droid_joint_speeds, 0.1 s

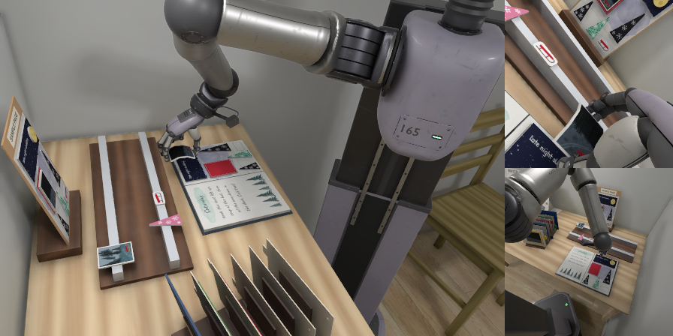R joints 115 48 -67 129 -46 75 34, 92 -481 69, 0 -1 -100, 66 -75 1, 54, tips 12 7 104, 20 75 106, 5 73 105, -8 34 52. Torso joints 836. Base. Camera 764 -127 623, -77 -20 -61, -33 94 11

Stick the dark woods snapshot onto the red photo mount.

[-0.16, 0.56, 0.11, 0.25, -0.04, 0.48, -0.65, 0.36, 0.000, 0.000, 0.000, 0.000, 0.000, 0.000, 0.000, 0.000, 0.000, 0.000, 0.000, 0.000, 0.000, 0.000, 0.000, 0.00]
